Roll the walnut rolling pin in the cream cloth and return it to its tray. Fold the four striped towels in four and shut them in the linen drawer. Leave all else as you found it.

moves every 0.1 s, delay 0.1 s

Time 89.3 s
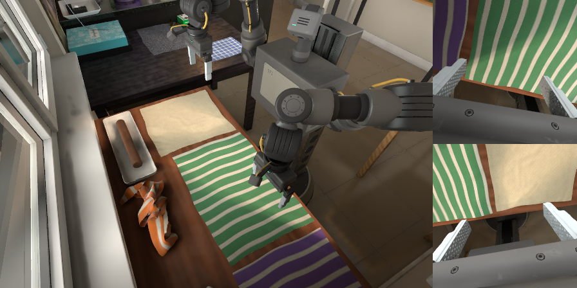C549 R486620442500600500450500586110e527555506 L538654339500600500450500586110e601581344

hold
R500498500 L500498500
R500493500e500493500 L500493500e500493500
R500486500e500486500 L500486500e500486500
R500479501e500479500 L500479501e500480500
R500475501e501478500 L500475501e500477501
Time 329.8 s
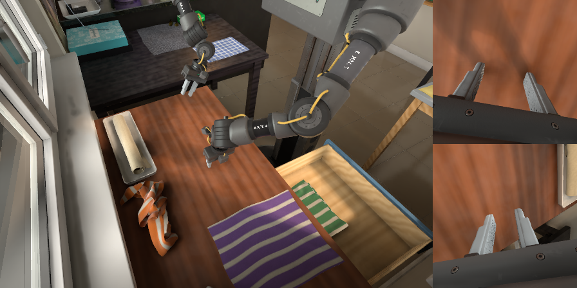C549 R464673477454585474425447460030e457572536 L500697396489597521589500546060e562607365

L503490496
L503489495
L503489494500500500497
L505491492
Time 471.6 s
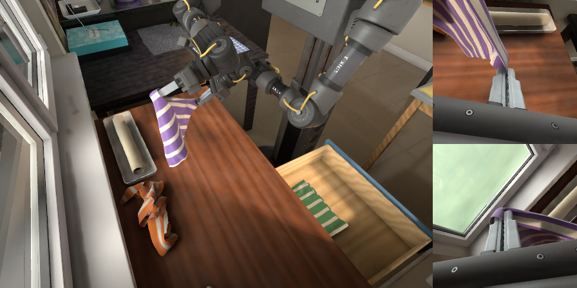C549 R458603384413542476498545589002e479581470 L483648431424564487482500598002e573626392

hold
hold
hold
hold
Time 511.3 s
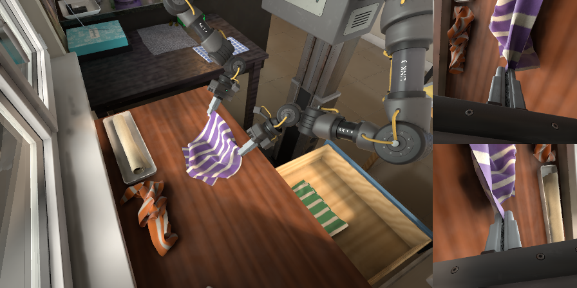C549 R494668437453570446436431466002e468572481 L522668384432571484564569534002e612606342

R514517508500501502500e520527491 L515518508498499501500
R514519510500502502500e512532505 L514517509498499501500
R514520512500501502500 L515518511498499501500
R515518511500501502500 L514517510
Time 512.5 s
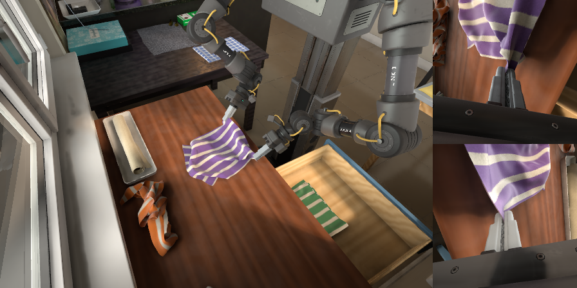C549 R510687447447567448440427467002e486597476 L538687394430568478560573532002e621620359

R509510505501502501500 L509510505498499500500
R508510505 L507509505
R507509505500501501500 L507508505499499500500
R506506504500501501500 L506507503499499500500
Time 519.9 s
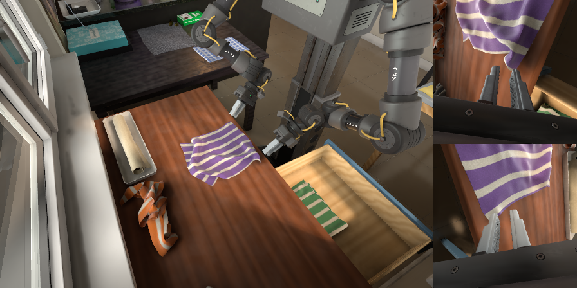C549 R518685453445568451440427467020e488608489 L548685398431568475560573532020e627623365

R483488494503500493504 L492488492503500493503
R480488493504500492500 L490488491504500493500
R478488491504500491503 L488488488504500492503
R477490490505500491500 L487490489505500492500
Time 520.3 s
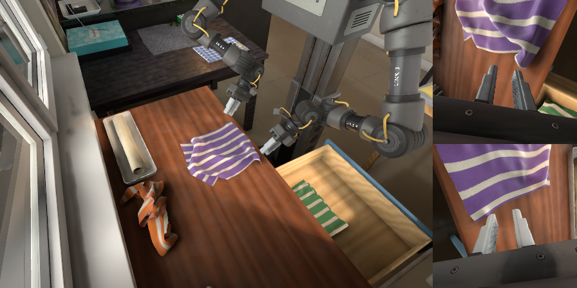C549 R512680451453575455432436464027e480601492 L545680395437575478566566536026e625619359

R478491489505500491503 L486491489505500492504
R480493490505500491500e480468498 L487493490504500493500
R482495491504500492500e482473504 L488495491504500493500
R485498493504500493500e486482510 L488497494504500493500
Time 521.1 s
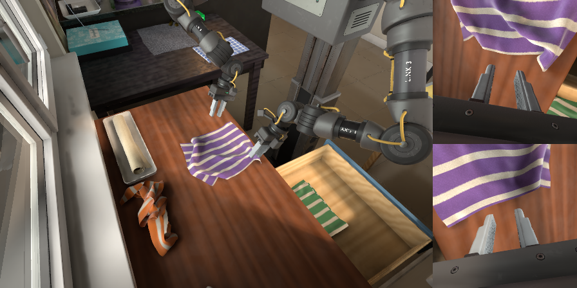C549 R498677444470588464421456458030e466583495 L535676388453587486577548541030e616608344

R486502491503500493503e494496511 L486504490504500491500
R485502490504500492500 L483504490504499490500
R484503490504500492500 L481504489504499489503
R484502490504500492500 L482504489505499489500
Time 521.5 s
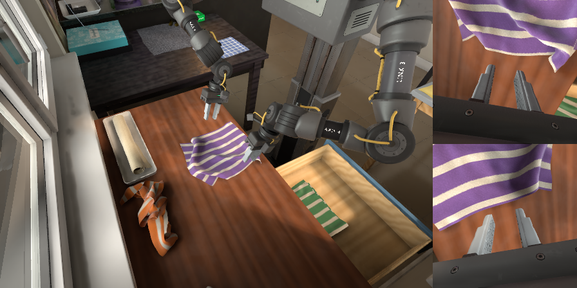C549 R492678440479593469417466456033e464581498 L528677383463593490582537544030e606611347

R487503491504500492500 L484503491505500490500
R489502492504500493500 L486502492504500491500e468490499
R492502493504500494500 L489502494503500492500e470487497
R494500495503500495500 L491502495503499493500e475487497
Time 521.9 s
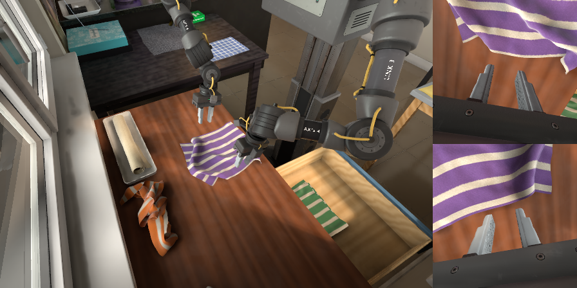C549 R487679436489596474414477454033e463578498 L522679379476597496586524546033e592609348

R496500498502500496500 L495501498502499495500e483492498
hold
hold
hold
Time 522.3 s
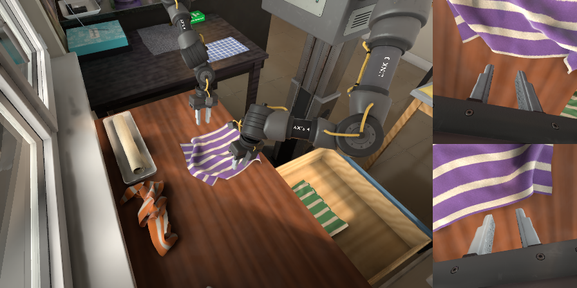C549 R485679435493597476413483454033e463577497 L520679378481598498586518547033e585605347

hold
R500502499500499499500 L499502501500500499500
R500504497500499497500 L497504502501500497500e490496501
R500506495500499496500 L496506503501500496500e485494502
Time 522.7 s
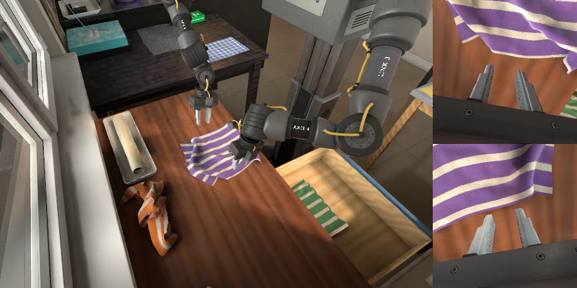C549 R486680435494597476413483453033e463577497 L520679379482598498587517547033e584605347

R500508494501499496500 L495508503500499495500e482494503
R500511493501499495500 L494511505500499495500e480495505
R500512492501499495500 L492513505501499495497e478494507
R500513492501499495500 L492514505501499495497e479496509
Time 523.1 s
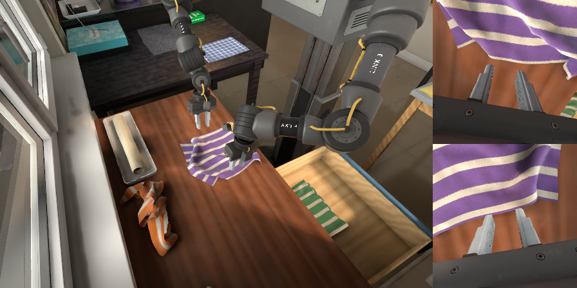C549 R486683433500597477413489452033e464579495 L518683380488599498587511548033e577603349

R501514492500499495497 L492514505501499495500
R500514492500499495500 L493515505500499495500
R500513493500499495500 L493514504500499495500
R500511495501499496500 L495512503500499496500
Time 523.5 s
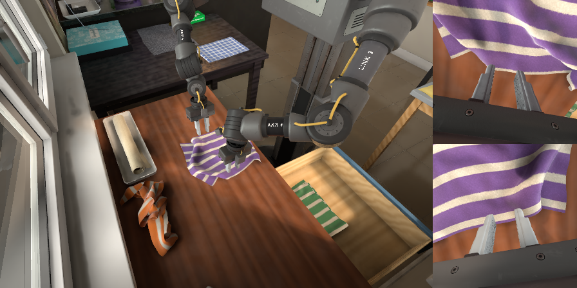C549 R486689429508597478413496450030e467582492 L515689382496600499587504549030e569603353

R500511497501499497500 L497511502501499497500
R500510498500499498500 L499509501
R501509500 L500509501500500499500
R501508500 L500508500
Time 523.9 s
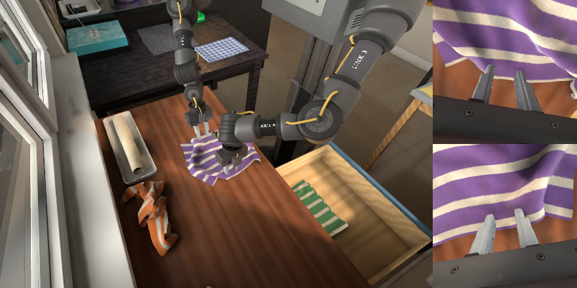C549 R486693428512597479414500449030e470585490 L513694383500600500586500550030e565603357

R500507500 L500508500
R500506500 L500506500
R500504500 L500504501
hold
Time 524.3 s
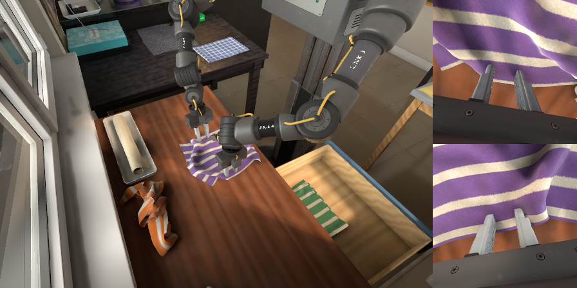C549 R486696428512597479414500449030e471587489 L513697383500600500587500550030e565604359

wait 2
R500501500 L500501500
R500502500500501500500 L500502499
R500503500 L501503500
R500503500 L501503500
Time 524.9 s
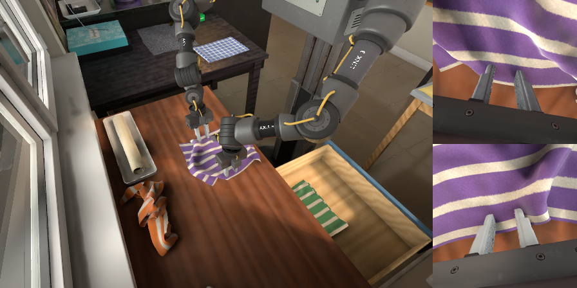C549 R486697428512597479414500449030e471588489 L513697383500600500587500550030e565605359

L501504500
R500503500
R500503500501500500495 L501503500500499500494
hold
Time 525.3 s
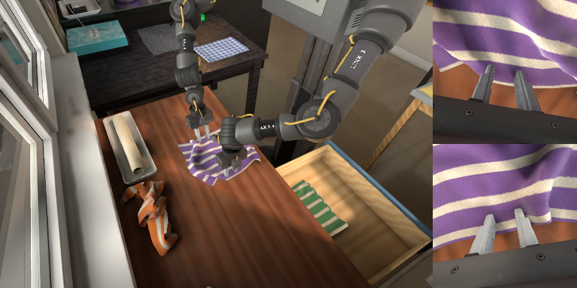C549 R486697428512597479413500450030e472588489 L513698383500600500587501550030e565605359

R500502500500500500495
R500502500500500500500
R500503500500500500495 L500504500501500499496
L500503500
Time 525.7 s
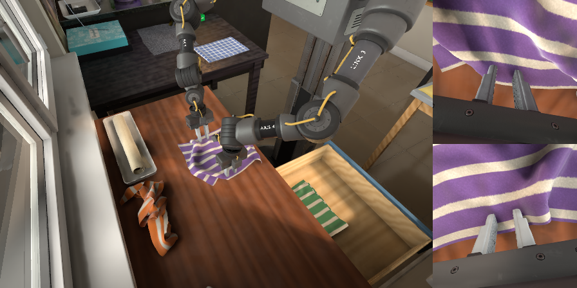C549 R486697428512597479413500450025e472588489 L513698383499600500586501551025e565605359

L501503500
R499502500
R499502500500500499496 L501503500500500500495
hold
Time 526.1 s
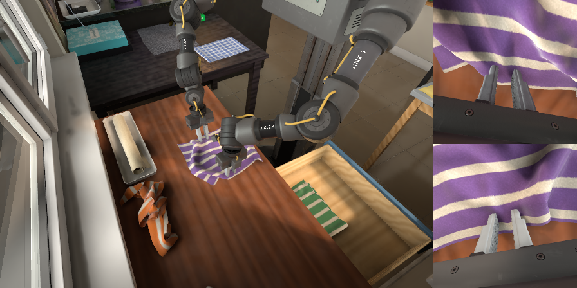C549 R486697428512597479414500450017e472588489 L513697383500600500586500551016e565605359

hold
R500503501
R500503501500500500495 L501503500501501499496
hold
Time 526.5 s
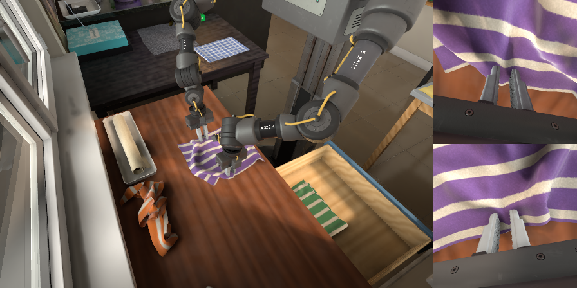C549 R486697428512597479413500450012e472589489 L513698383499600500586501551012e565605359

L501504500
R499502500501500500500
R499502500501500500497 L501503500500499500497
R500503500501500500497 L501503500500499500505
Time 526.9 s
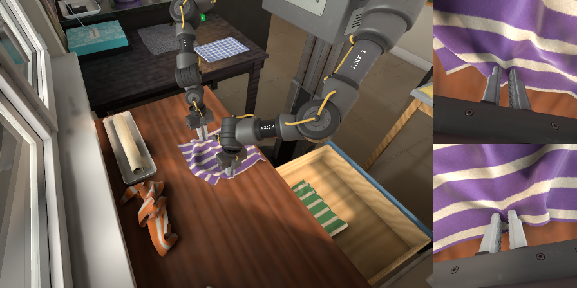C549 R486697428512597479414500450008e472589489 L513697383499600500587501550009e565605359

L501503500500500499509
R500502501500500500500
R500502501500500500497 L501504500500500499497
hold
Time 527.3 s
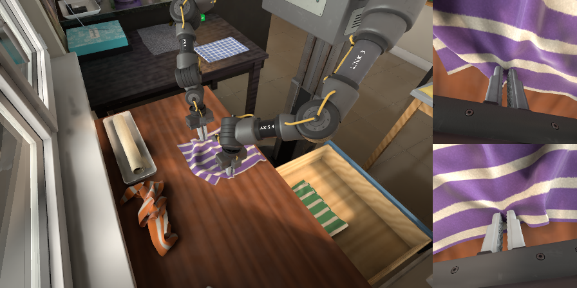C549 R486697428512597479414500450002e472588489 L513697383500600500586500550008e565605359

R500503500500500500505 L501503500
L502503500501500500507
hold
hold
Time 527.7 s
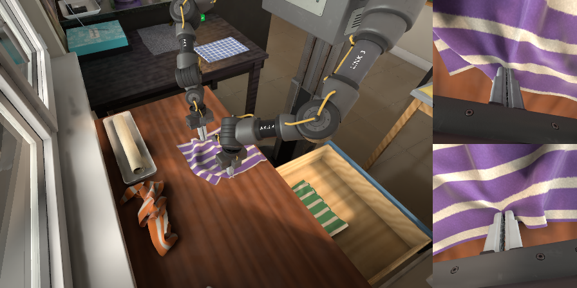C549 R486697428512597479414500450004e472588489 L513697383499600500586501551000e565605359

L501504500
hold
R499502500500500499495 L501503500500500499495
hold
R500503500
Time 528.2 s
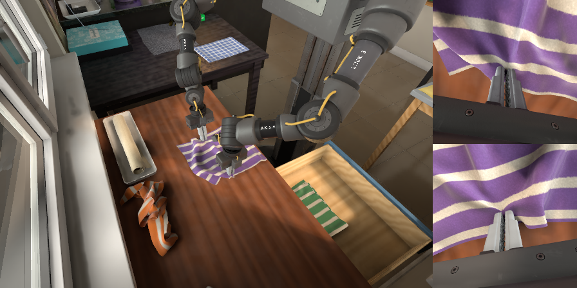C549 R486697428512597479414500450004e472589489 L514697383499600500586501551004e565605359

hold
L501504500
R500502501
L501503500
R499503500
hold
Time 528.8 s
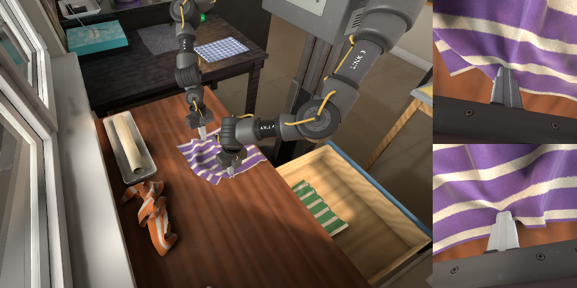C549 R486697428512597479414500450000e472589489 L513697383500600500586500551000e565605359

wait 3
L501504500
hold
hold
R499500500 L501501500
R499498501 L501498500
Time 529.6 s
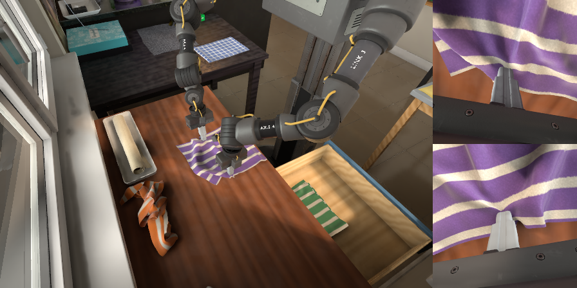C549 R486697428513597479414500450000e472589489 L513697383499600500586501551000e565605359

R499495500 L500495500
R500492500500500501500 L500493500
R501490500 L501491500
R501491500 L501491500
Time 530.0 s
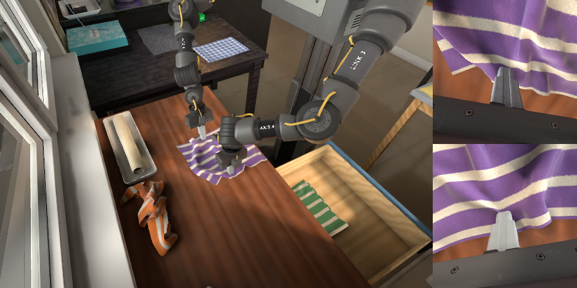C549 R486695428512597479414500450000e471587490 L513696383500600500586500551000e565605358

R500492500 L500492500
R500494500 L500494499
R499496500 L499496499
hold
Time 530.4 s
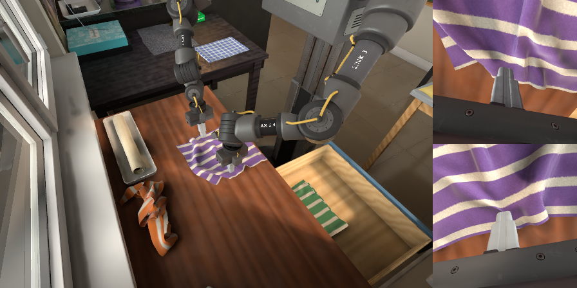C549 R486692428512597479414500450000e469585490 L514693383500600500586500551000e565604357

hold
hold
R501500500500499500510 L499500503502500500510
R501500499500499500520 L498500506503500501520
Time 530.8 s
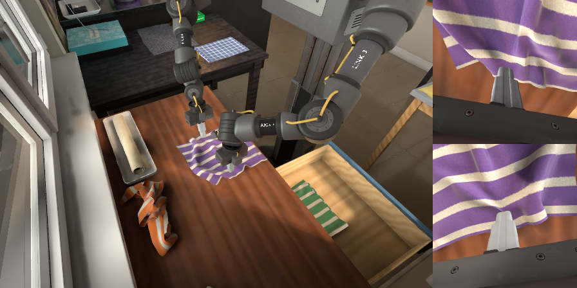C549 R486692428512597479414500450000e469585490 L514692383500600500586500551000e565603357

R502500497500499500500 L497499509504499502500
R502500496500499500530 L496499512504499503517
R503499495500498500500 L494499515505498503500
R503499495500498500514 L494499517505498503510
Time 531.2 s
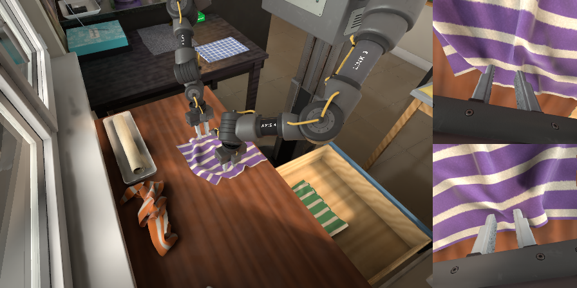C549 R486692427512597479414500448030e470585489 L512692387497600506586500552030e566604357

R503500495500498500500 L494499516505498503500
R502500496500498500510 L494499514505499503510
R502500497 L495499511505499503500
R501500498500499500500 L497499507504499503500
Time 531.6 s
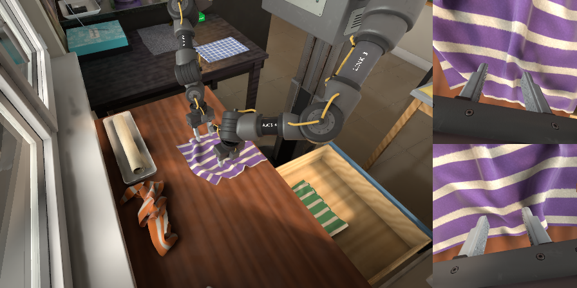C549 R487691425513597480416500446050e471585487 L509691393493599513584499554050e567606358

R501501499 L499501503
R501503500 L500503501
R501506500 L500506501
R500508500 L500508501
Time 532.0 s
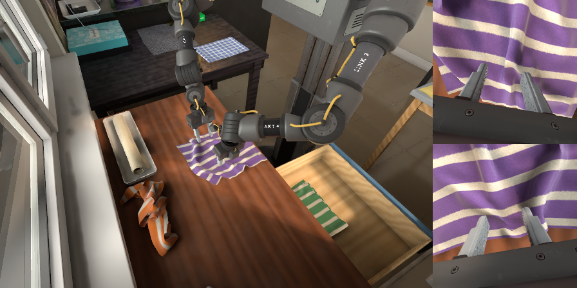C549 R488692424513597480416500445050e471585486 L509692394491598515584500554050e568606358

R499508500 L500509500
R500507500 L501508500
R500506500 L501506500
R501505500 L500504500
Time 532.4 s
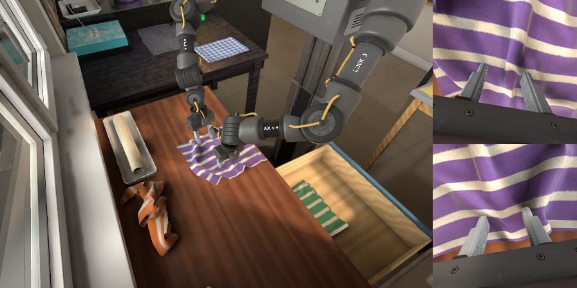C549 R488695424513597480416500445050e473587486 L509696394491598515584499554050e568608359

L500502500
hold
R499500500
hold
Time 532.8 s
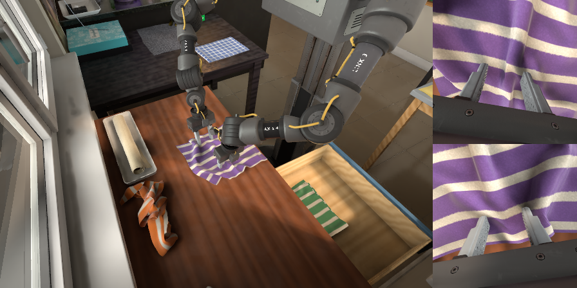C549 R488696424513597480416500445050e473588486 L509696394491598515584500554050e569608360

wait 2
L500501500
R500501500 L499502501
R500502500 L499503501
R501503500
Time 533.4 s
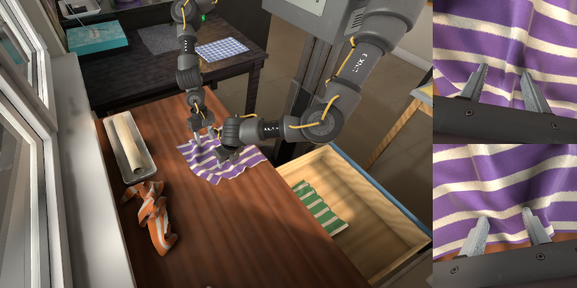C549 R488696424513597480416500445050e474588486 L509697394491598515584500554050e568608360

L500502500
R501502499500500500492 L500503500500500500492
hold
R500502500
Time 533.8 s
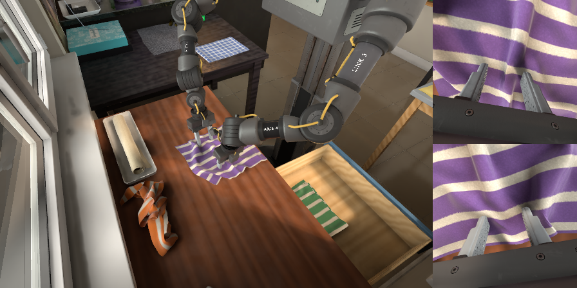C549 R488697424513597480416500445050e474589485 L509697394491598515584500554050e568608360

hold
R499502500500500500495 L501502500500500499495
hold
R499502500500500500494 L501502500500500500494
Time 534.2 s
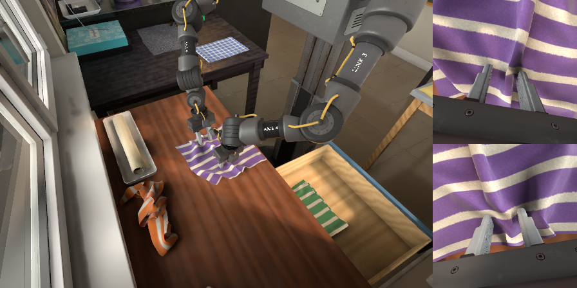C549 R488697424513597480416500445038e474589485 L509697394490598515584500554038e568608360

hold
R500502500500500500494 L500503500500500500494
hold
R500502500500500500494 L500502500500500499494
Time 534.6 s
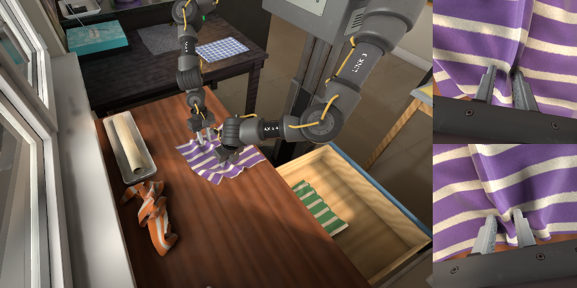C549 R488697424513597480416500445026e474589485 L509697394490598515584500554026e568608360

hold
R500503500500500500495 L500502500501500500495
hold
R500502500
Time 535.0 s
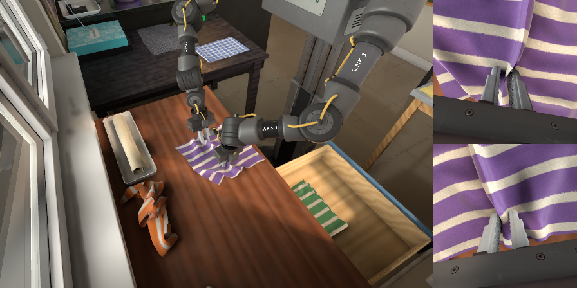C549 R488697424513597480416500445015e474589485 L509697394491598515584500555015e568608360

L501503500
hold
hold
R500501500501499500492 L501501500499500499492
R500500500501499500492 L501500500499500499492
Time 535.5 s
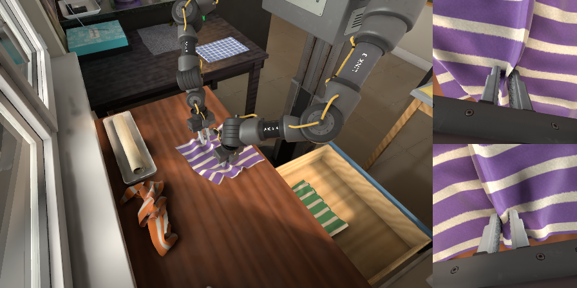C549 R488697424513597480416500445015e474589485 L509697394490598515584500555015e568608360

R499499500500500500492 L500500500500500499494
R499499500500500500495 L500499500500500500500
R500500500
R501500500500500500500 L500500500500500500495
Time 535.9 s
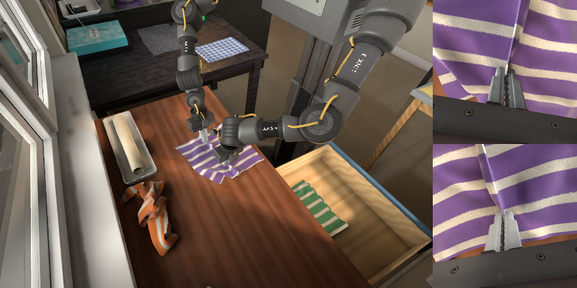C549 R488697424513597481417500445002e474589485 L509697395491599514584500555004e568608360

hold
R500500500
hold
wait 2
R500497500499500501500 L500497500499500501500
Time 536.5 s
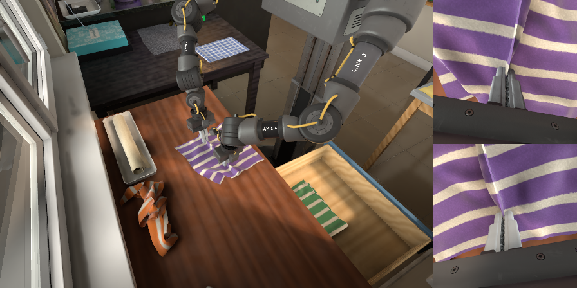C549 R488697424513597480417500445002e474589485 L509697394491599514584499555002e568608360

R500494500498501502500 L500494500498500503500
R499490500498501503500 L499490499498500504500
R499487501498501503500 L499487498498501504500
R499484501497501504500 L498484497498501504500
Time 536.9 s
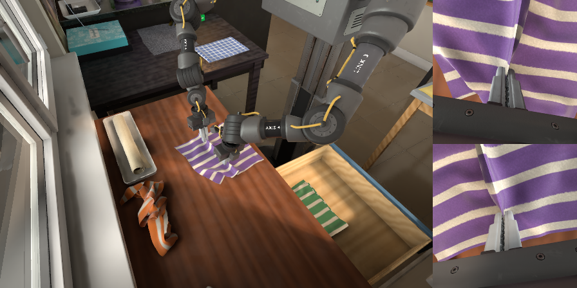C549 R488694424510597478416497446002e473588487 L508694394488598512584504554002e570608359

R499483501497501504500 L498483498497501504500
R498483500497501505500 L497483498497501505500
R498483499497501505500 L497484497496501506500
R497483499496501506500 L496483496496501506500
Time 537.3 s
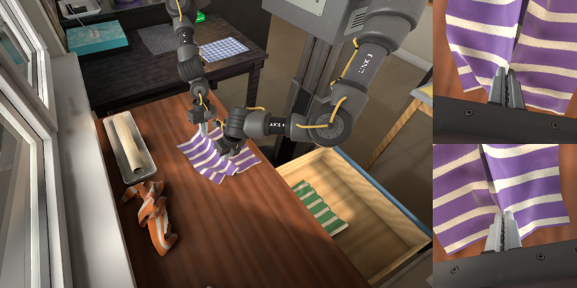C549 R487687424504596474416489447002e469584490 L507687393481598509584511553002e572607356

R496482498496501506500 L495482496496501506500
R494481497496501507500e493488504 L494481496496500506500
R493481497496501507500e493487502 L494480496496501507500
R493481497496501507500 L494480495496501507500
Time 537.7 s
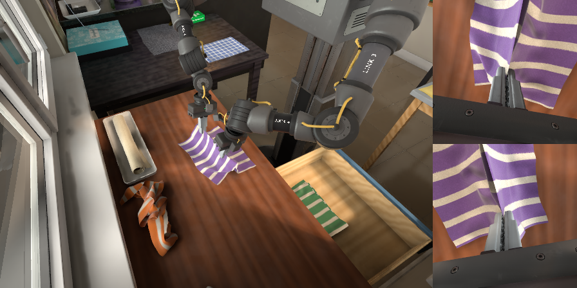C549 R485680423495595469417479449002e466581493 L505680392473596504583521551002e574605353

R493481497496501507500 L494481495496501507500
R493480496496501507500 L492481495496500506500
R492481496496500507500 L492481495496501506500
R491482496496500506500 L491481494496501506500
